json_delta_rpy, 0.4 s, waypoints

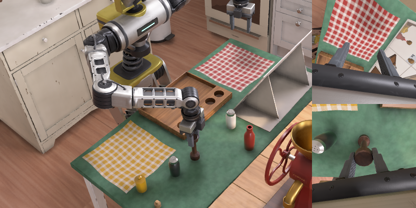R 507 -194 100, 0 0 -100, -27 96 0, 36. L 300 371 208, 0 0 -100, 96 26 0, 64. Base. Camera 1312 -1004 1320, -58 47 -67, 71 70 -12

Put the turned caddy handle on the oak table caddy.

{"right": {"position": {"x": -21.2, "y": 31.8, "z": 36.3}, "rotation": {"roll": 0.0, "pitch": 0.0, "yaw": 4.9}, "grip": 0.23}, "base": {"forward": -0.2, "left": -0.1, "turn_left": 0.0}}
